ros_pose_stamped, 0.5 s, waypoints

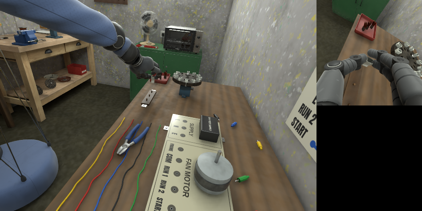R 903 -373 109, 61 53 -58, 79 -43 44, 5, tips 0 -16 176, 15 5 176, -15 17 179. Base. Camera 597 -1157 407, 36 79 -49, 93 -37 8
pose: {position: {x: 0.9025, y: -0.3725, z: 0.1088}, orientation: {x: -0.712, y: -0.533, z: -0.455, w: 0.033}}
gripper: {position: 0.0048}
thumb: {thumb_x: 0.0000, thumb_y: -0.0164, thumb_z: 0.1763}
index: {index_x: 0.0152, index_y: 0.0049, index_z: 0.1755}
middle: {middle_x: -0.0152, middle_y: 0.0168, middle_z: 0.1786}
base: {forward: 0.0000, left: 0.0000, turn_left: 0.000}

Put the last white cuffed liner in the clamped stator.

pose: {position: {x: 0.9537, y: -0.3627, z: 0.1726}, orientation: {x: -0.799, y: -0.397, z: -0.449, w: -0.046}}
gripper: {position: 0.0000}
thumb: {thumb_x: 0.0000, thumb_y: -0.0099, thumb_z: 0.1739}
index: {index_x: 0.0152, index_y: 0.0044, index_z: 0.1753}
middle: {middle_x: -0.0152, middle_y: 0.0077, middle_z: 0.1755}
base: {forward: 0.0001, left: 0.0000, turn_left: 0.000}
